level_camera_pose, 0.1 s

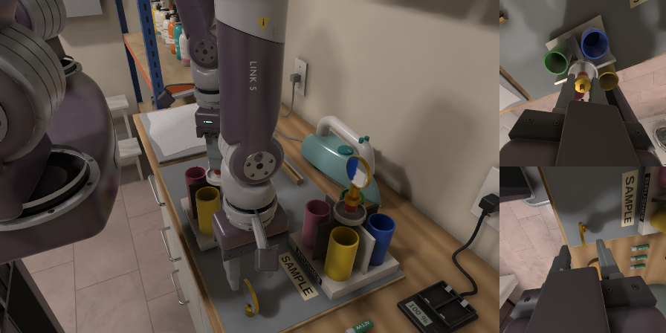R -3 435 334, -1 100 0, 92 1 39, 46. L -66 383 572, 0 100 -1, -17 0 -98, 27. Base. Camera 1439, -1 58 82, 100 1 0
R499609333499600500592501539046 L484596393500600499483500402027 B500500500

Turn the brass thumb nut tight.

L484596393500600500441499419000
